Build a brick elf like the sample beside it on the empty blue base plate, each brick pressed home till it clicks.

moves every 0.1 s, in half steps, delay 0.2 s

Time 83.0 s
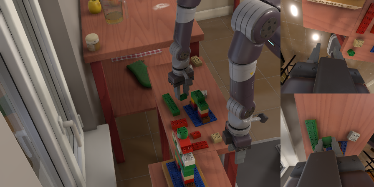C541 R515740515500600500586500551030e536616525 L552733425500600500481500598045e556606429

R505482487500462500500
R503482486500462500500
R502482485500462500500
R502482485500464500500
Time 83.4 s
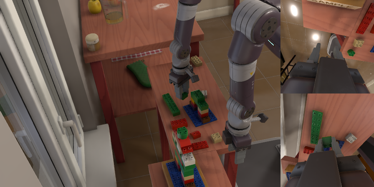C541 R516736512500600500568500573030e538612523 L552733425500600500481500598045e556606429

R503484486500464500500
R503484486500462500500
R503484486500462500500
R505484485500464500500
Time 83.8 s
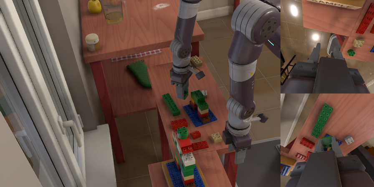C541 R516733508500600500545500589030e539610521 L552733425500600500481500598045e556606429

R505486485499464499500
R505486485499462499500
R505484485500462500500
R505484485500464500500
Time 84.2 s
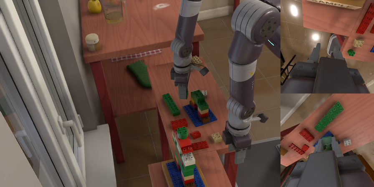C541 R517730505500600500518500598030e541608519 L552733425500600500481500598045e556606429

R505484485500464500500
R505484485500462500500
R506484486500462500500
R506486486500464500500
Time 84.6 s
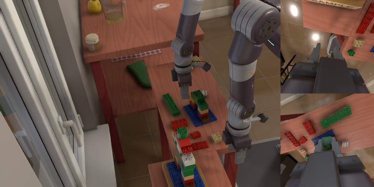C541 R517727501500600500493500600030e542606517 L552733425500600500481500598045e556606429

R506486486500464500500
R508484485500464500500
R508484485500462500500
R508486485500462500500
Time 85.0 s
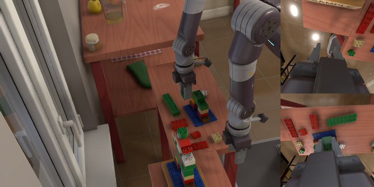C541 R519724497500600500462500593030e545603515 L552733425500600500481500598045e556606429

R509486486499464499500
R512486486499464499500
R512486486499462501500
R513486488499462501500
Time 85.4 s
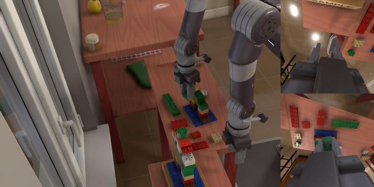C541 R520721494500600500438500578030e547601514 L552733425500600500481500598045e556606429

R516488488500464500500
R517490489500464500500
R519490491500462500500
R522494494500462500500
